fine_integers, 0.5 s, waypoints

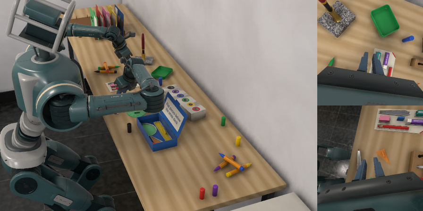R 348 120 79, -20 48 -85, 93 38 -1, 21. L 483 382 76, 46 2 -89, 4 -100 0, 14. Base. Camera -49 -1422 1020, 30 79 -54, 94 -35 0
34774,11977,7892,-14816,-22029,-4066,2124,48281,38219,7640,-30421,-548,-7377,1374,0,0,0

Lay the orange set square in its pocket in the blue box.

38373,15524,7596,-14697,-24673,-2319,2124,48267,38213,7664,-30427,-544,-7391,1374,0,-3,-1
